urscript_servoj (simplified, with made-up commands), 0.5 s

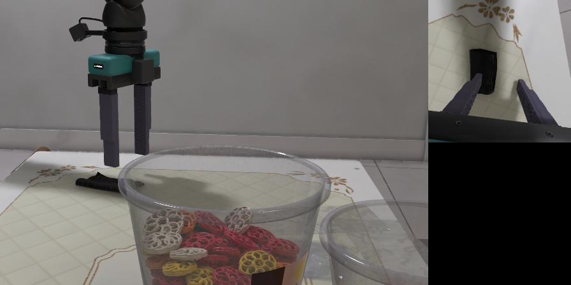R joints 85 78 165 0 -78 7, 109 -668 448, 0 0 -100, 100 -3 0, 70. Torso joints 339. Camera -677 -1248 736, 85 45 -27, 47 -88 2
servoj([1.4822, 1.3604, 0.165, -0.0028, -1.3594, 0.1175])
rq_move(116)
set_torso([0.339])

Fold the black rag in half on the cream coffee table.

servoj([1.4736, 1.4255, 0.157, -0.0036, -1.4237, 0.1266])
rq_move(0)
